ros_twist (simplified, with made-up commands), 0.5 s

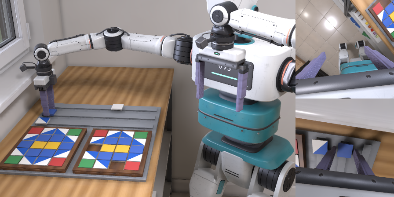R 390 -714 36, 0 0 -100, -81 -59 0, 57. L 295 79 283, 0 0 -100, 0 -100 0, 128. Base. Camera 1230 681 787, -66 -63 -41, -68 73 -2

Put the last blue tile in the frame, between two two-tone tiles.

right_twist: {linear: {x: 0.000, y: 0.000, z: -0.002}, angular: {x: 0.00, y: 0.00, z: 0.00}}
right_gripper: {position: 0.042}
left_twist: {linear: {x: 0.000, y: 0.000, z: 0.000}, angular: {x: 0.00, y: 0.00, z: 0.00}}
left_gripper: {position: 0.128}
cmd_vel: {linear: {x: 0.000, y: 0.000}, angular: {z: 0.000}}
